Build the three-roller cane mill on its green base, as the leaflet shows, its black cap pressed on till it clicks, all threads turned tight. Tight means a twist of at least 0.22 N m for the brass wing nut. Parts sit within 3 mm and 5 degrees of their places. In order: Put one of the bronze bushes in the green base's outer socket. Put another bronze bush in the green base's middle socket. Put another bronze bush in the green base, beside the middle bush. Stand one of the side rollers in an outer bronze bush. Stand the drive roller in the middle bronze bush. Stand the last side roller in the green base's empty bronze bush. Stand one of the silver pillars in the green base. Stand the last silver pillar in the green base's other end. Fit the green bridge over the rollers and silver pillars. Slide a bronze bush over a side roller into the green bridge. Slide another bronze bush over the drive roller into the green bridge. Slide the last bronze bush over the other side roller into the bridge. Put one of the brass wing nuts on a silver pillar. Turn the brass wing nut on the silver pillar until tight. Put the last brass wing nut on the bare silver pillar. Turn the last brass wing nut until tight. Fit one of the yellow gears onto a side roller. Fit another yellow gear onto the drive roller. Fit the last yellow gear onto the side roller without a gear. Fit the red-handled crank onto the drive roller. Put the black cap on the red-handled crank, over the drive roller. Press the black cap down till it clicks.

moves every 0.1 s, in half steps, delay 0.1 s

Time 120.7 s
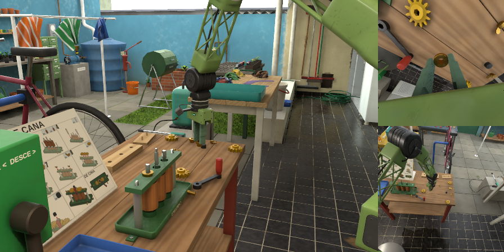C517 R509608541500600500448500585031e544444493

R460454407498488501500
R458456408500488500500
R458456408499488498500
R460454407499488498500
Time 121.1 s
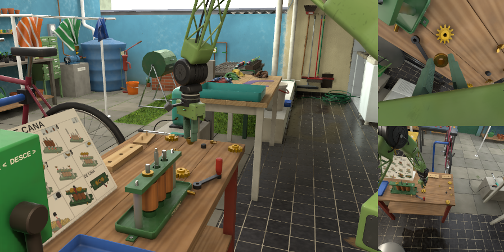C517 R500598520500600500440500580031e539433477

R460454407498488501500
R460456407498488501500
R461456408500488500500
R458454408500488500500
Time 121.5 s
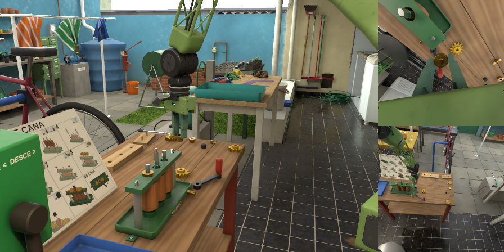C517 R491589500500600500433500574031e535424461

R460454407500488500500
R461456408497488499500
R460458411497488499500
R466464427500490500500
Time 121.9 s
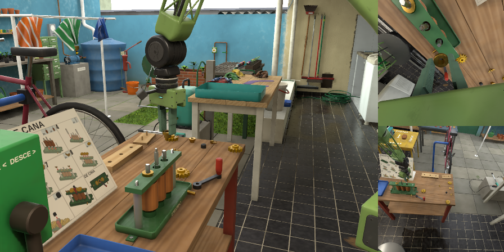C517 R483579480500600500427500568031e533416445

R476476442500492500500
R485496467
R493510486498498501500
R497510495
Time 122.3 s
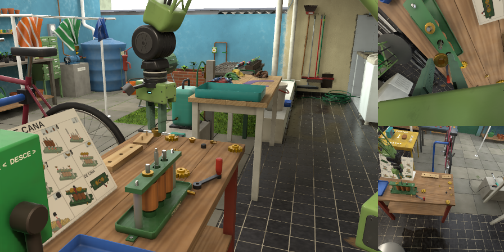C517 R478575469500600500424500564031e532415439

hold
hold
hold
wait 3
R500514500
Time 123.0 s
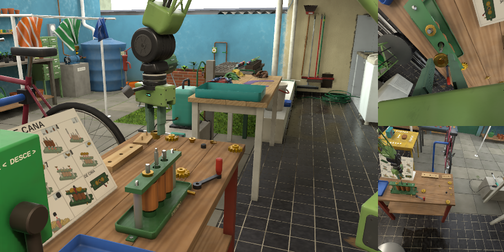C517 R478576469500600500423500564031e531415439

R500528500
R500540500
R502542499
R499532498
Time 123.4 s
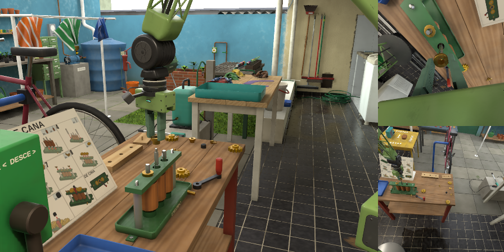C517 R478583469500600499423500564031e527420442

R497524499
R500528500
R501538502
R500544500
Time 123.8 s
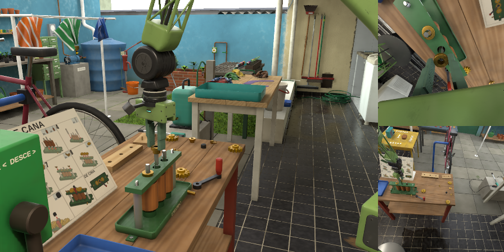C517 R478589469500600500423500564031e523424444

R500544500
R500536500
R502528499
R500520500
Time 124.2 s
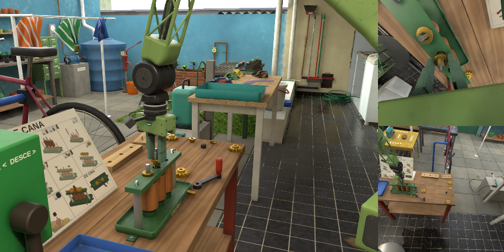C517 R478598469500600500423500564031e519430446

R500516500
R500510500
hold
hold
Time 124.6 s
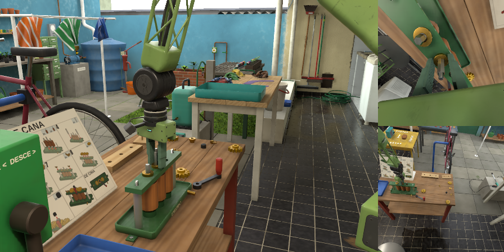C517 R478601469500600500423500564031e517431447

hold
R502500499500500500510
R502500499500500500508
R500500500
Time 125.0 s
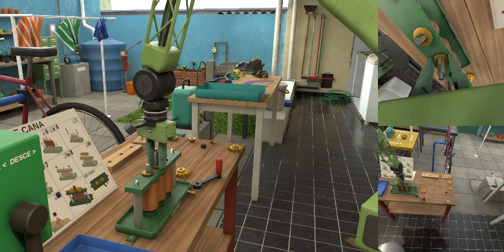C517 R478601469500600500423500564039e517431447

hold
R500490500
R500474500
R502450506
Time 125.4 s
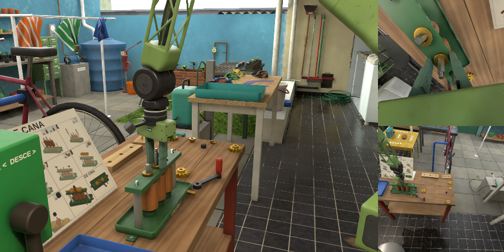C517 R478599469500600500423500564039e519430446

R504424517
R506422534500502500509
R510442556500506500500
R514476579500508500500
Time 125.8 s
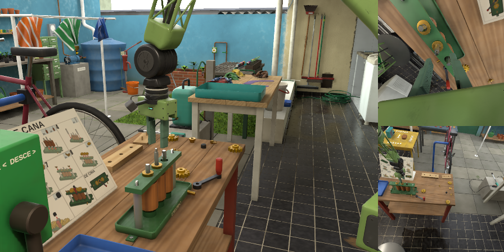C517 R479584476500600500425500566046e529421446

R518502596500510500500
R519520605500512500500
R518530608502512499500
R520532607502510499500
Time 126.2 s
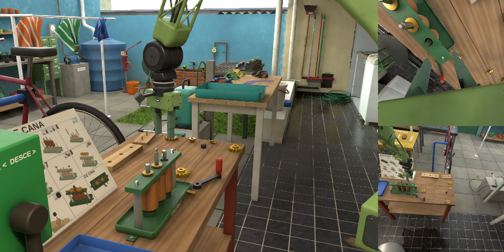C517 R483587498500600500430500572048e532426460

R520532607500510500500
R520532607500512500500
R518532608500512500500
R519532605503510501500
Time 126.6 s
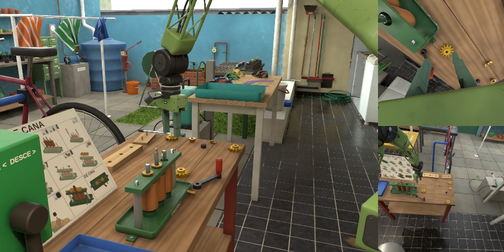C517 R487594521500600499436501577048e535435476

R520532607503510501500
R519532605500512500500
R517532606500512500500
R518532608503510501500
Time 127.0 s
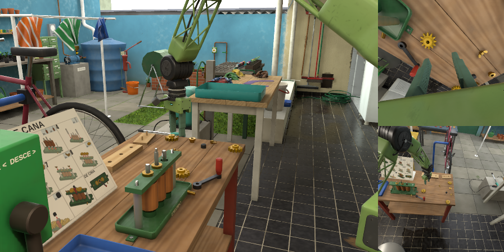C517 R491601544500600499443501582048e538447491

R522532605503510501500
R521532604500512500500
R517532606500512500500
R520532607501510502500
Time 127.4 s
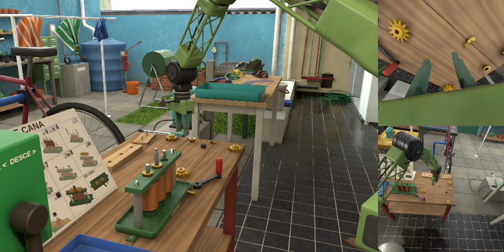C517 R495607567500600499450501587048e542460504

R520534607503510501500
R520532607502510499500
R517532606500512500500
R519532605501512502500
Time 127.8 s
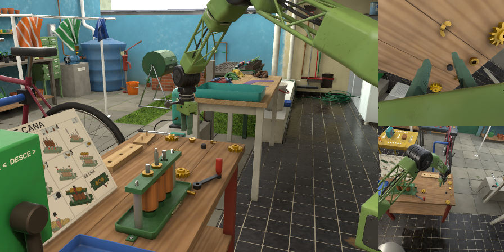C517 R500614590500600499457501590048e547476517

R520532607503510501500
R517530599503510501500
R515530584501508502500
R511526560500506500500
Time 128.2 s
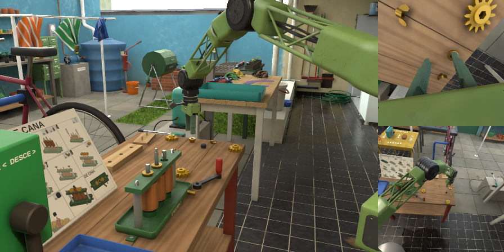C517 R504621611500600499464501593048e551494527

R505526533502504499500
R502520513
hold
hold
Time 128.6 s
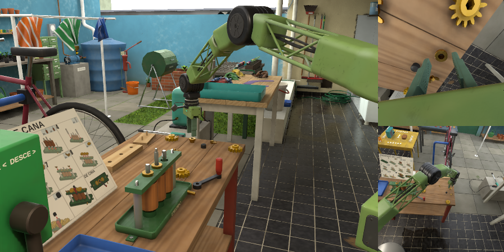C517 R504625616500600500466501594048e551501530

hold
hold
hold
R500516500
R502530499
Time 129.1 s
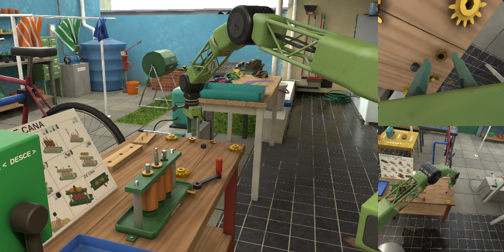C517 R504625616500600500466500594048e551502530

R503534501
R502526499
R500516500
hold
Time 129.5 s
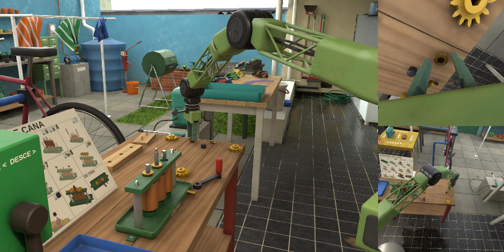C517 R505632616500600500466500594048e551506531

hold
R500498500500500500460
R500500500500500500460
R500500500500500500460
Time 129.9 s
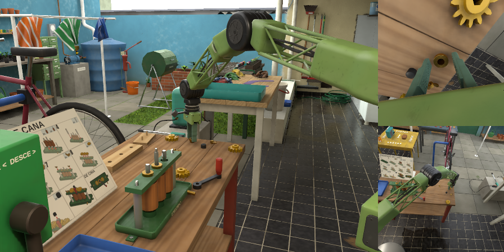C517 R505632616500600500466500594041e551506531

R500500500500500500465
hold
hold
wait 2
R501490497
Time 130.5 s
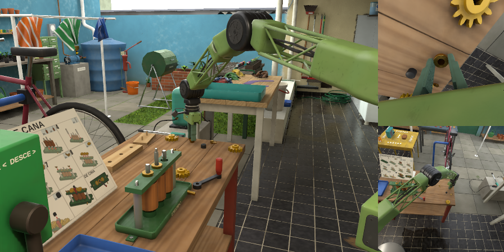C517 R505632616500600500466500594031e551506531

R499478491
R495472470500496500500
R490476444500494500500
R486470421500492500500
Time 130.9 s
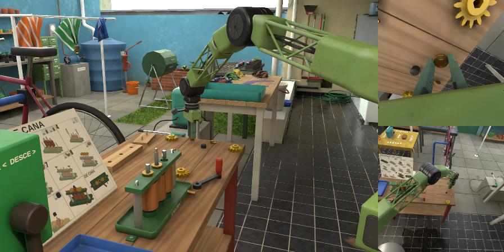C517 R504628611500600500464500593031e550496527

R484464407500490500500
R482462400500488500500
R483462398497488499500
R483462398497488499500
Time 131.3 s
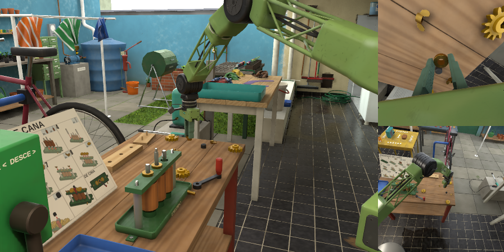C517 R500620591500600501457499590031e546477517

R484462400499488498500
R482462400499488498500
R482462400498490501500
R483464401498490501500
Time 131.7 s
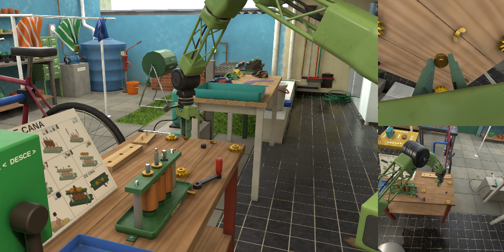C517 R497612569500600501449500586031e542461505

R484464400499488498500
R482464400499488498500
R482462400500490500500
R484462400498488501500
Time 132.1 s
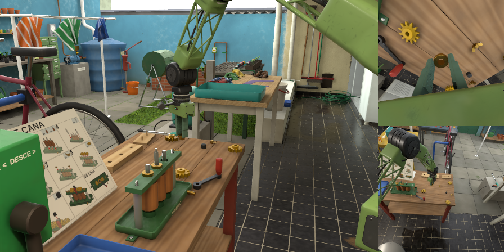C517 R493604547500600501442500582031e538448492

R484464400497488499500
R483464401499490498500
R480462401500490500500
R482462400500488500500
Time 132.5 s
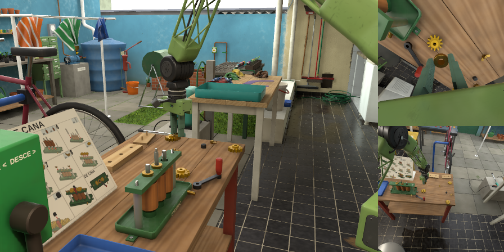C517 R490597526500600501436500577031e535436478

R484464400497488499500
R483464401497488499500
R483464401500488500500
R483462401500490500500
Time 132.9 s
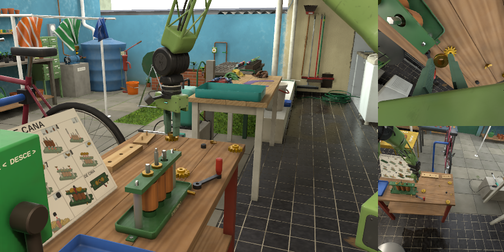C517 R486589504500600500429500570031e533426463

R485466405499490498500
R487472422497490499500
R489482440498492501500
R494498466
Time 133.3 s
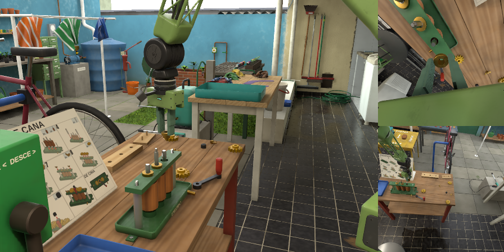C517 R483582485500600500424500565031e533419450

R496512483
R498512497
hold
hold
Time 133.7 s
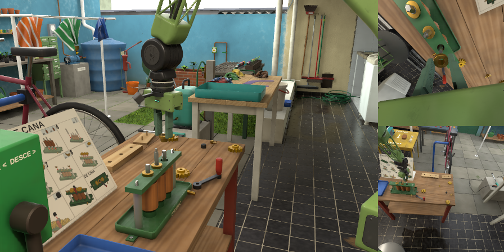C517 R482583482500600500423500564031e531420450

R500500500
hold
hold
hold
hold
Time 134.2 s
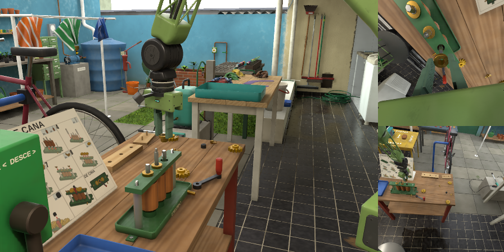C517 R482583482500600500423500564031e531420450

hold
R500512500
R500526500
R499532498
R499530498
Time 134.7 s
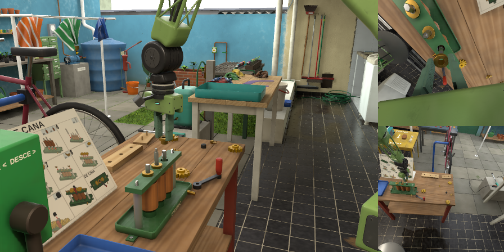C517 R482587482500600500423500564031e529423451

R500526500
R500526500
R500530500
R500534500
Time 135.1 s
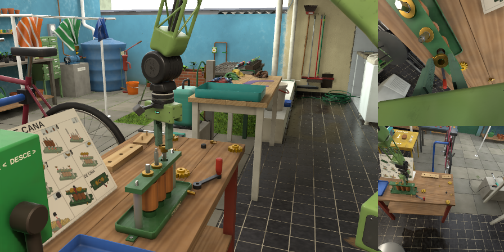C517 R482593482500600500423500564031e526427453

R500534500
R500526500
R500518500
R500516500
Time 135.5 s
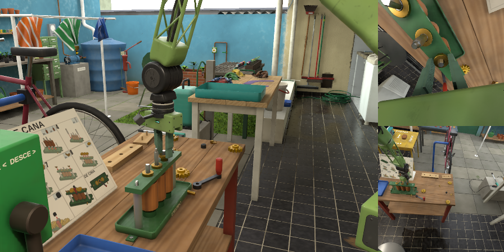C517 R482599482500600500423500564031e522431455

R502510499
hold
R500500500
hold
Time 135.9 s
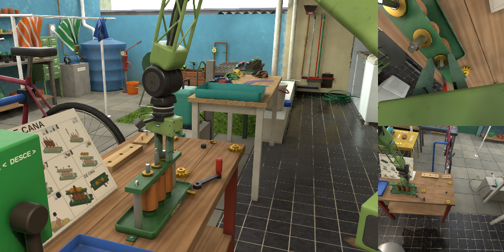C517 R482601481500600500423500564031e522432456

hold
hold
R500500500500500500510
R500500500500500500508
hold
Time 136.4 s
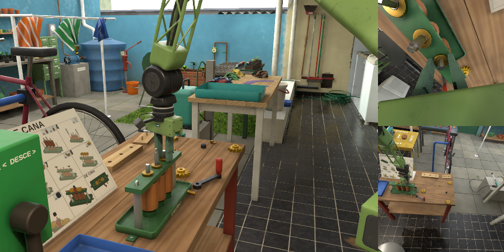C517 R482601482500600500423500564033e522432456

hold
R500490500
R500474500
R503460508
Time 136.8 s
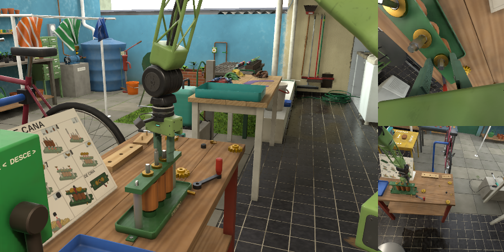C517 R482600482500600500423500564039e523431455

R509450521
R515460541500502500513
R525482563500506500500
R529506584500508500500
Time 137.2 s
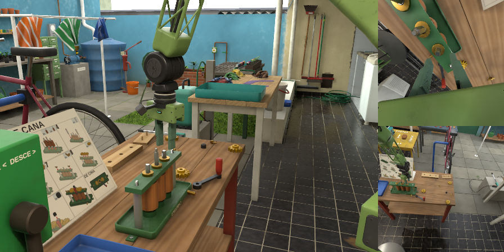C517 R485591488500600500424500565044e530426458

R534520595500508500500
R537526600500508500500
R537528600502508499500
R537526600502508499500
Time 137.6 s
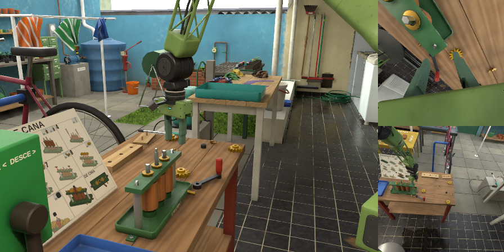C517 R492595508500600499428500570052e535432473

R537526600500508500500
R537528603500508500500
R537528600500508500500
R536526598502508499500
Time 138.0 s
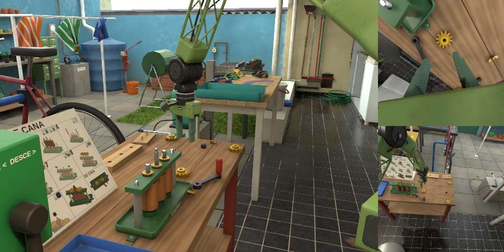C517 R500601530500600499433501574052e541440487

R537526600502508499500
R537526600501508502500
R537528600501508502500
R537528600502508499500
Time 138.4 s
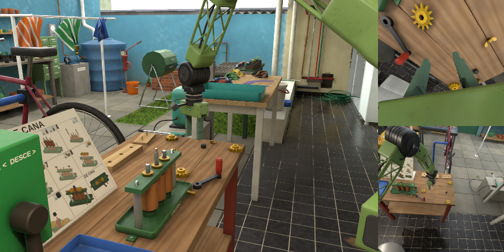C517 R508607552500600499437501578052e548450501

R536528601502508499500
R536526601501508502500
R537526600501508502500
R537526600502508499500
